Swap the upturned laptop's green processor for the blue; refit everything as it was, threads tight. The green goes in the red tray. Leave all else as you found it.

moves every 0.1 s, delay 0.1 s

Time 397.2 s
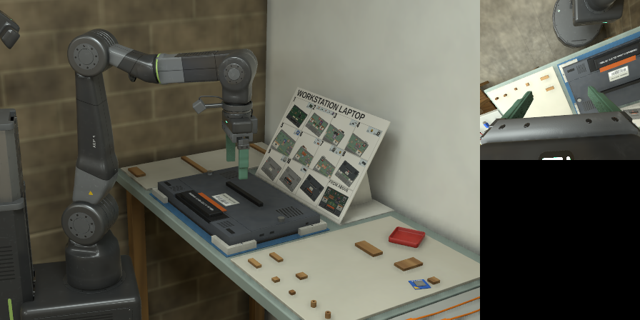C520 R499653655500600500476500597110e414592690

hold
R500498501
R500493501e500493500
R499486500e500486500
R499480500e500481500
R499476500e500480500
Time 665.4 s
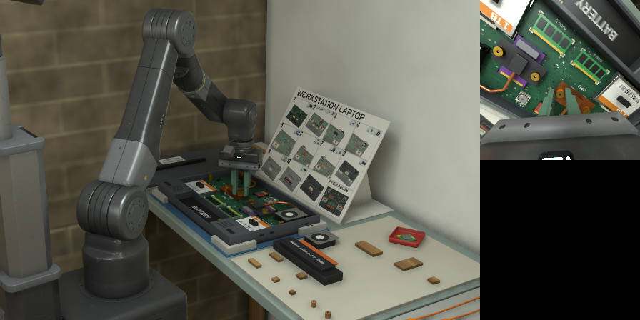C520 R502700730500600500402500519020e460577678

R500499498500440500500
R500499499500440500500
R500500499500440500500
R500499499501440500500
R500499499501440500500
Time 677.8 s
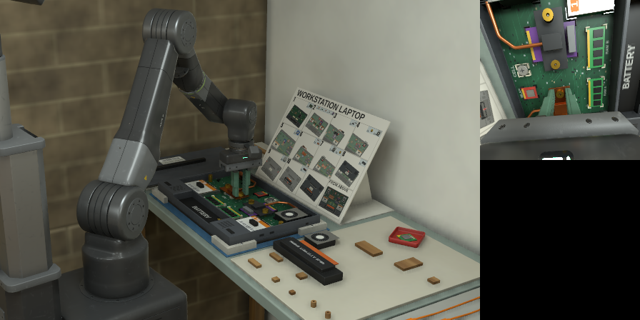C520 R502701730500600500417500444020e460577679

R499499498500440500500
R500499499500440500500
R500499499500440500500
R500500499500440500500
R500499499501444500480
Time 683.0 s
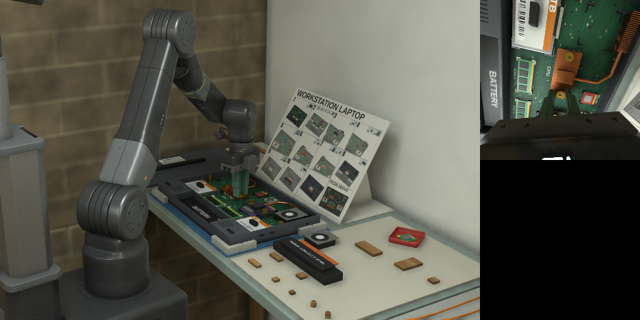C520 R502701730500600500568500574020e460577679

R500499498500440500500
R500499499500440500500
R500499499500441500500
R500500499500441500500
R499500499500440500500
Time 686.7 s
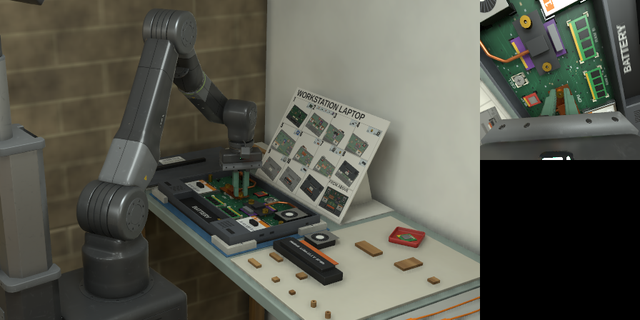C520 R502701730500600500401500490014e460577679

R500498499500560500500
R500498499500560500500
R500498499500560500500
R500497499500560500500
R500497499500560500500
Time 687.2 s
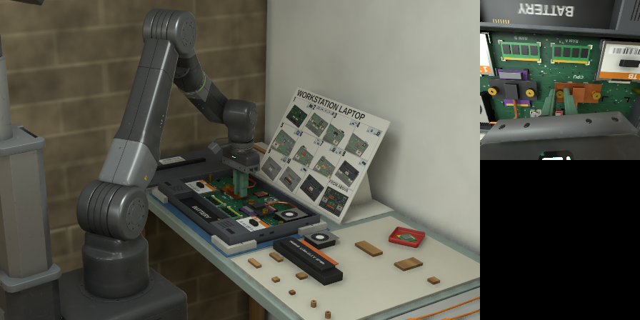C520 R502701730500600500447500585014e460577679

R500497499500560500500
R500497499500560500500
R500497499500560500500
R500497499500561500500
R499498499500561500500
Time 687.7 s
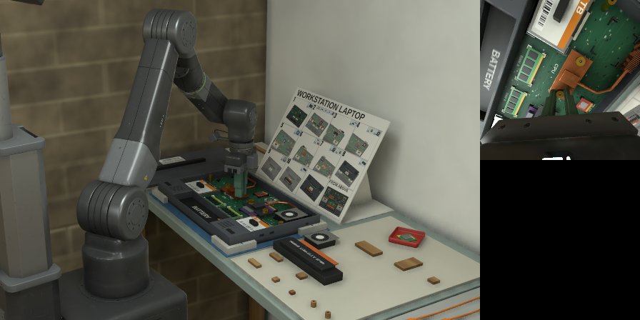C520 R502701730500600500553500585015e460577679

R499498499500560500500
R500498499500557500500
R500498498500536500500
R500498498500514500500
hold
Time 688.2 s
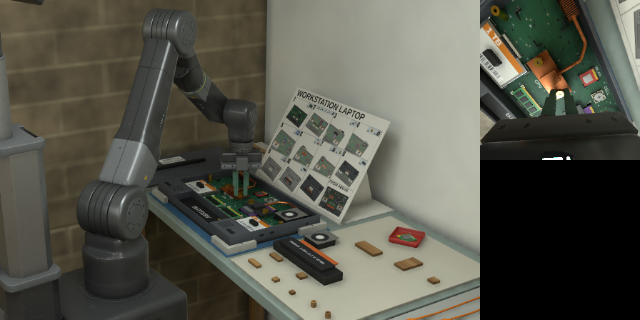C520 R502701730500600500600500507015e460577679

hold
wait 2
R500498499500500500510
R500498499500500500506
hold
hold
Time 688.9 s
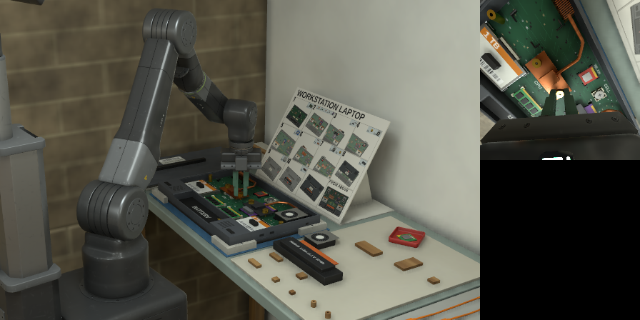C520 R502701730500600500600500502018e460577679

hold
hold
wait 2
R500488498
R502478495500497500540
R511475483500485499540
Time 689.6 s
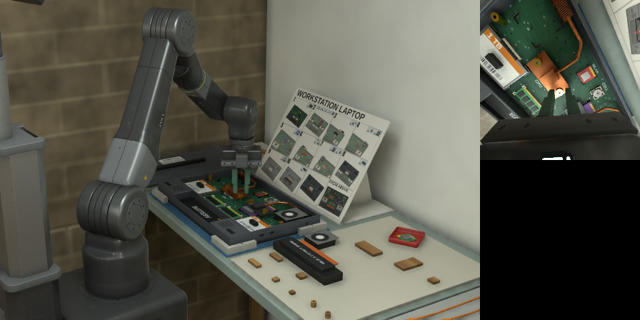C520 R503697730500600500600500503020e460576678

R521480471500473500540
R529487462500466500540
R533493458500462500540
R533497456500459500520
R533498456500459500500
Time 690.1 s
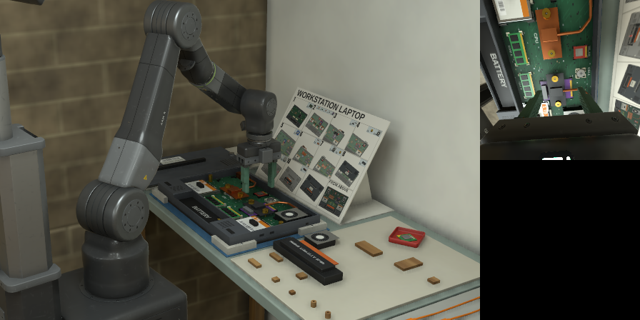C520 R516690712500600500583500556070e463571666

R532499456500459500500
R532500456500459499500
R533500457500459499500
R533499457499459499500
R533500457499459500500
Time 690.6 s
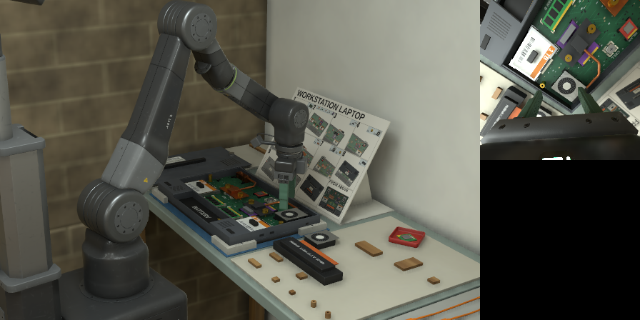C520 R534690689500600501521499598070e472570657

R532501457499460500500
R528504461500464499500
R523506468500470499500
R516508478499479499500
R510509487499487500500
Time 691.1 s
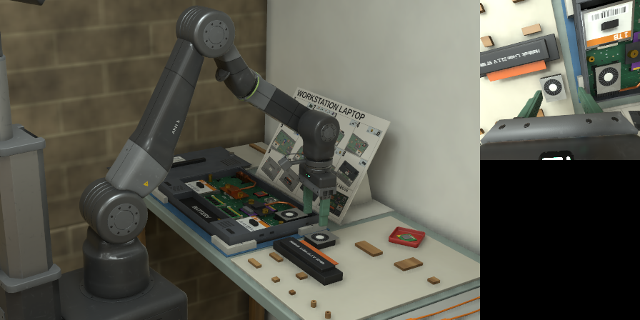C520 R549692669500600501458499591070e482572649

R504508493500493500500
R501506496500497499500
hold
hold
R499500500500500500500
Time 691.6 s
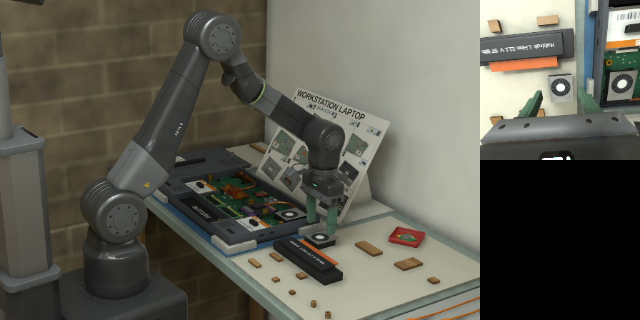C520 R551695666500600500450500586070e485574649

hold
R499500500
R499506500
R499513500
R499515500
R499513500
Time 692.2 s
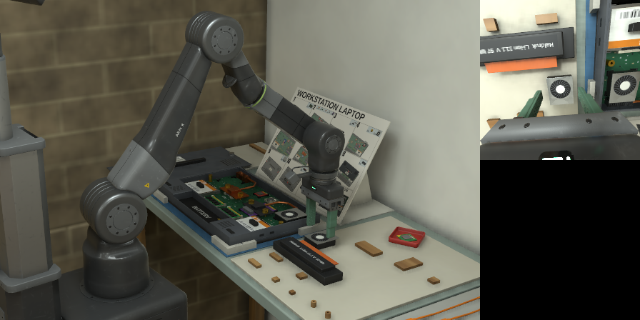C520 R551699667500600500450500586070e487575650

R499510499
R499507500
R499504500
R499502500
R499501499
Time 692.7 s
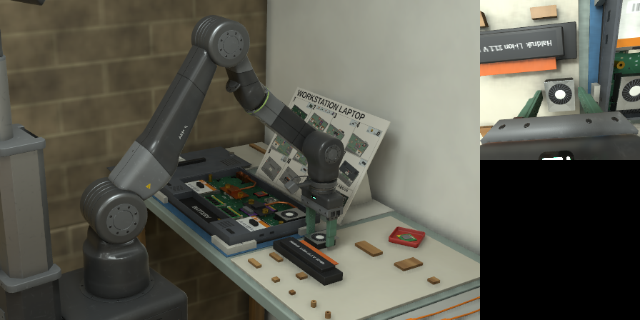C520 R551704667500600500450500586070e490577651

R499500499500500500460
R499499500500500500460
R499499500500500500460
hold
hold
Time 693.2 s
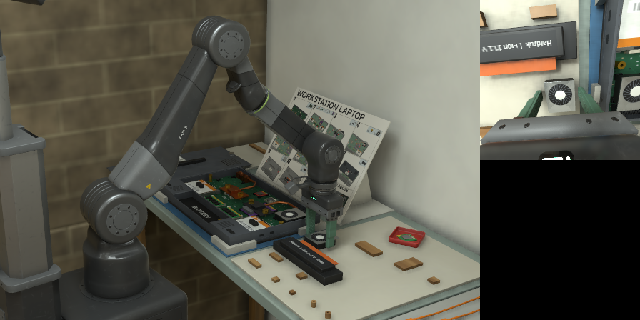C520 R551704667500600500450500586060e490578651

R499500500500500500490
R499500500500500500490
R499500500500500500490
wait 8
R499488500
R498477502
R492469511
R486468522
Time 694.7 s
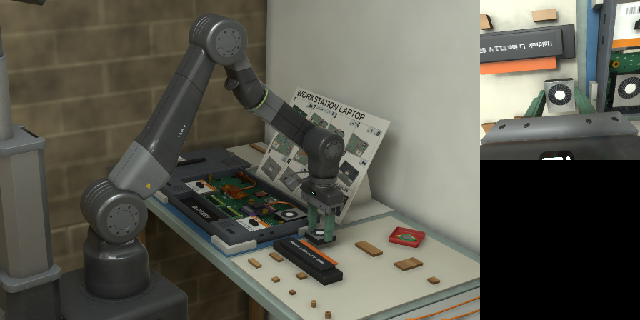C520 R551700667500600500450500586055e487575650

R479475534
R474485541
R472494545
R472497546
R472499545
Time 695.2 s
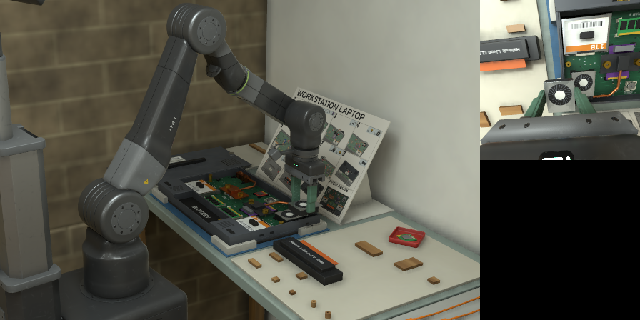C520 R542689683500600500450501586055e476571655

R471499545
R471499545
R472499546
R472500545
R472500545
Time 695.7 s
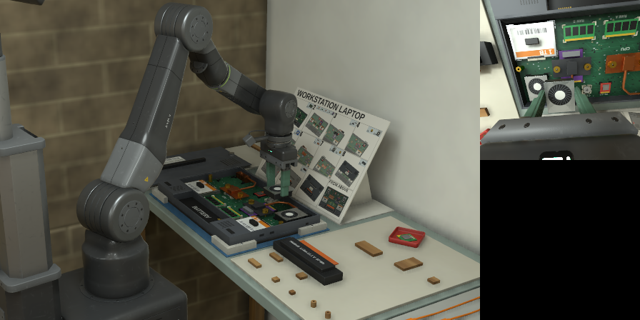C520 R527689708500600499450501586055e469572665

R472499545
R472499545
R472499545
R472499545
R473499545
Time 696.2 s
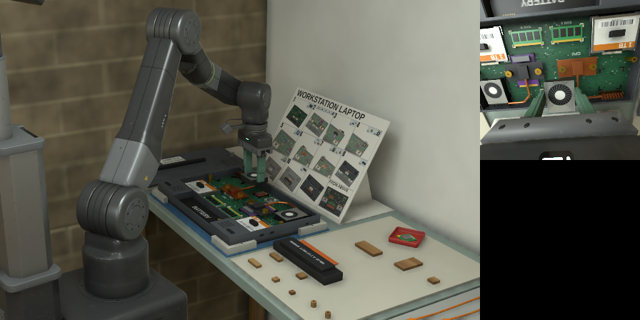C520 R510689736500600499450501586055e462577677

R473500544
R476502539
R479503532
R485504522
R491505514
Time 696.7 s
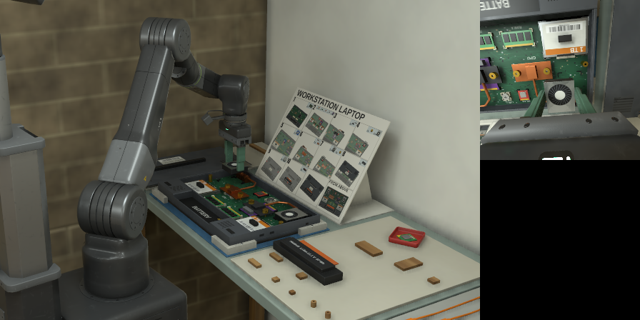C520 R497690758500600499450501586055e456584689

R496505507
R499505501
R500503499
hold
hold
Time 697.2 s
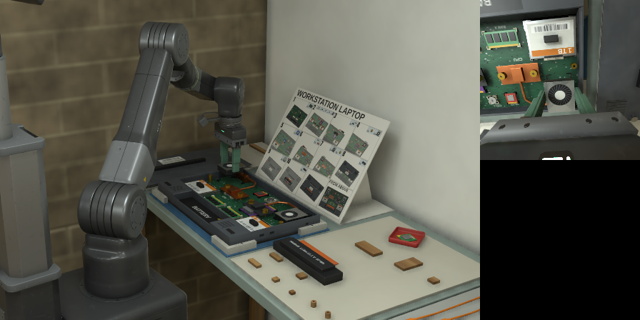C520 R495693762500600500450500586055e456587693

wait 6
R500506498
R501513498
R501516499
R500514499
R500511499
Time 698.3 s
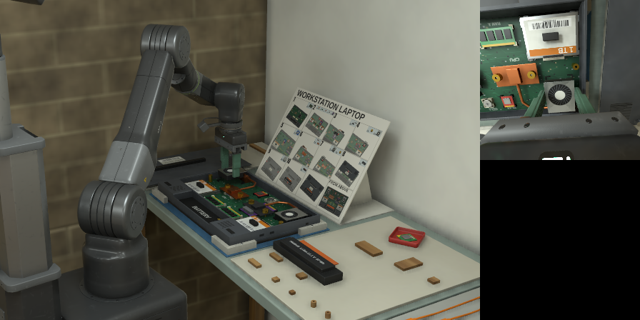C520 R495698762500600500450500586055e456589694

R500507499
R500503499
R499502499
hold
hold
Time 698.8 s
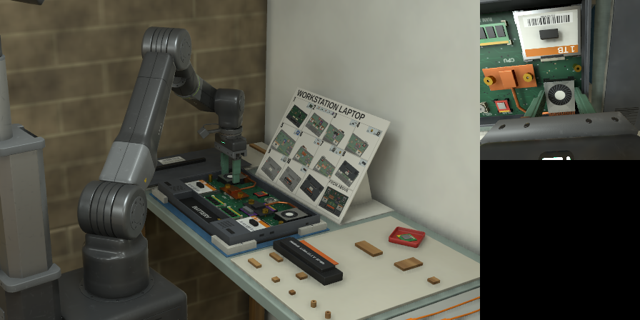C520 R495701762500600500450500586055e457591696

R500504499
R500507499
R500510499
R500512499
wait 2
R499507499
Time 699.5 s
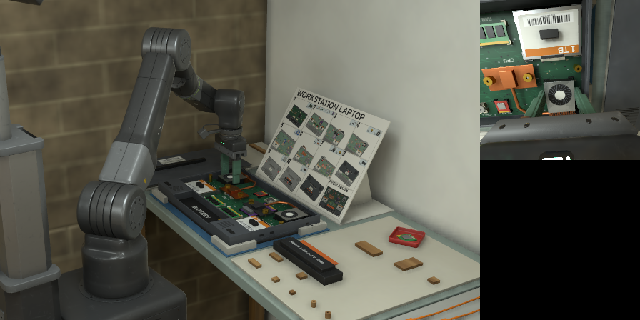C520 R495702762500600500450500586055e457591696

R499504499
R500501499
R500498499
R500497499
R500496499
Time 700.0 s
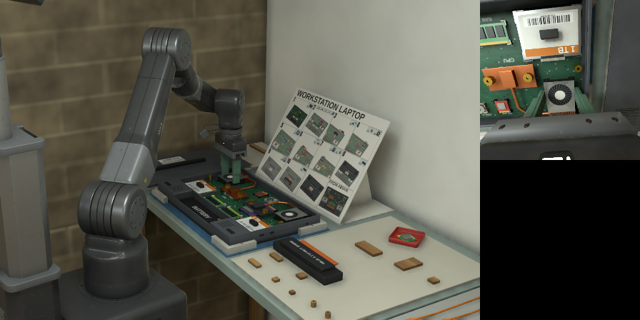C520 R495702762500600500450500586055e457591696

hold
hold
R499496499500500500510
hold
hold
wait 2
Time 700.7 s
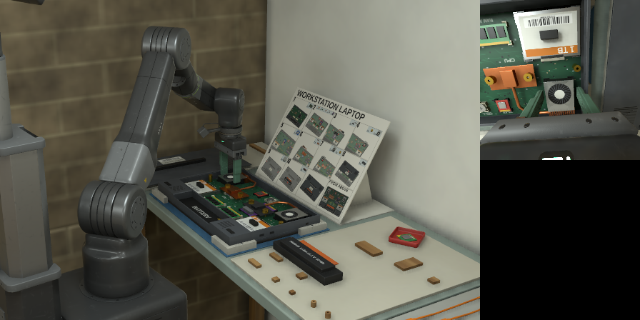C520 R495701762500600500450500586065e457590695

hold
hold
R500489499
R499478499
R494469503
R487467509500500500465
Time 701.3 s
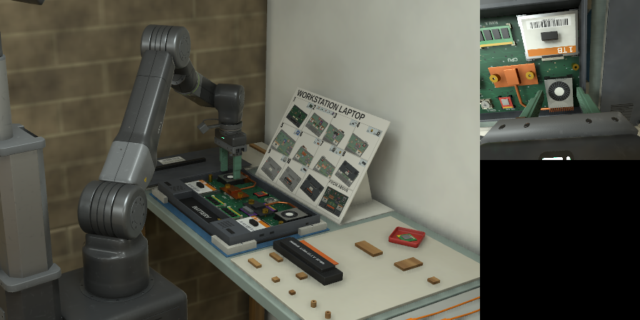C520 R495696763500600500450500586065e456588694

R476473519
R467483526
R462492530
R461496531
R461498531
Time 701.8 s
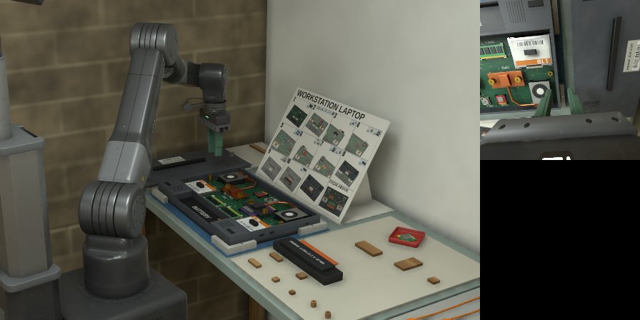C520 R481685774500600500450500586030e448588696

R461501531
R462506531
R464511529501499500500
R472517522
R480520514
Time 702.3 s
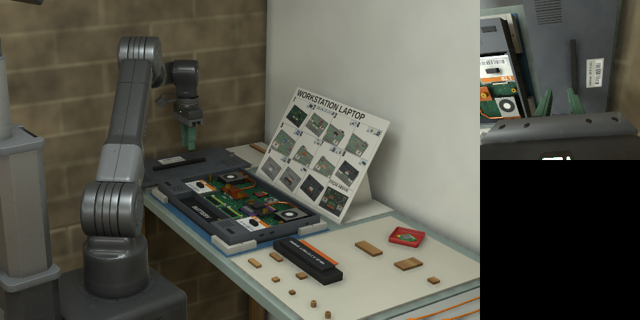C520 R461688791500600500449501586030e438599706

R489518508
R494514503
R498509500
R500506499
R500503499
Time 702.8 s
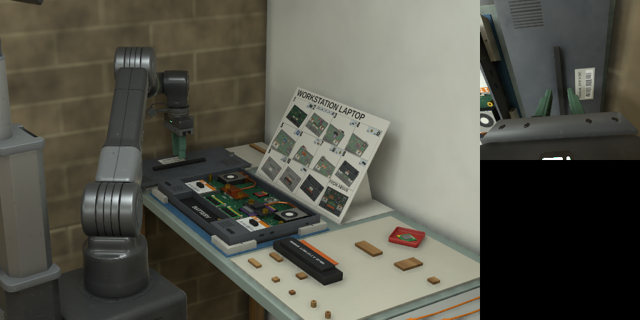C520 R455696796500600500449500586030e436606711

hold
hold
hold
R500505499
R500512499
R500513499
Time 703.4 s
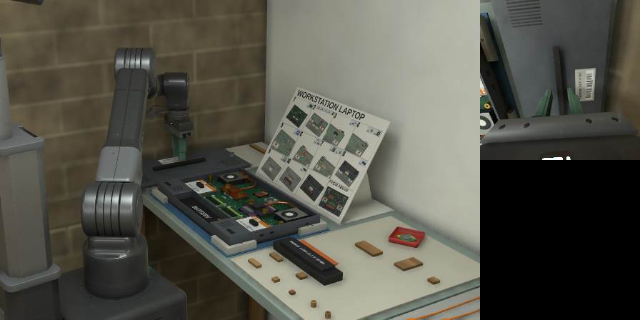C520 R455698796500600500449500586030e436606711

R500508498
R500505498
R500503499
hold
hold
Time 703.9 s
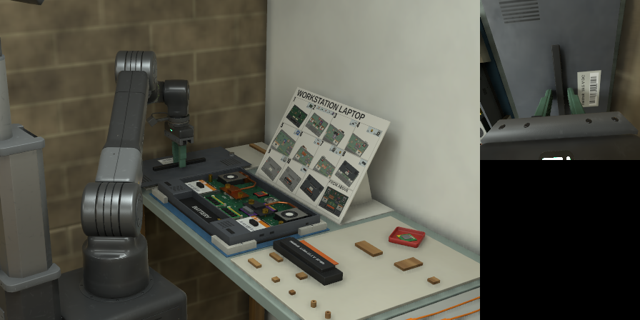C520 R455703796500600500449500586030e436608713

R500498499500500500470
hold
hold
R500499498
hold
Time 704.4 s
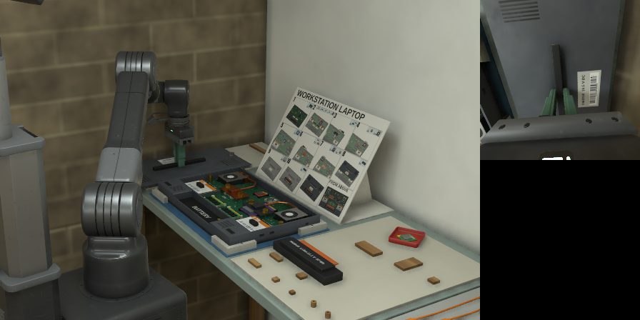C520 R455703796500600500449500586013e436609713

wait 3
R500487499
R499474498
R496461496
R490456492
R482465480500497500500
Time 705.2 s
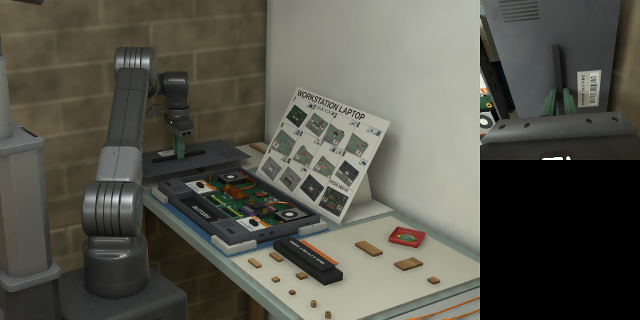C520 R454695796500600500449500586013e435604710

R478480468500493500500
R489491459500486500500
R507495455500481500500
R520498455499479501500
R523498457499478500500
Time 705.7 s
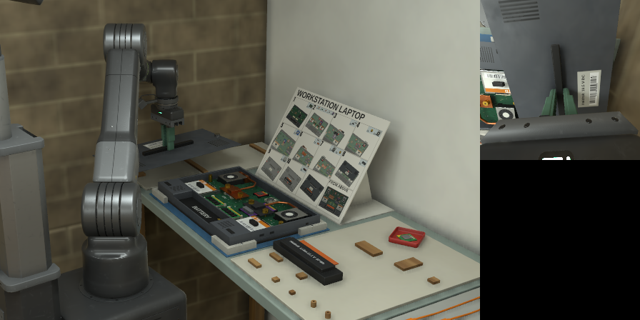C520 R449685779500600501433500574013e433587696

R523498459500478500500
R523498459500478500500
R524498458499478500500
R524498458499478500500
R524498458500479500500
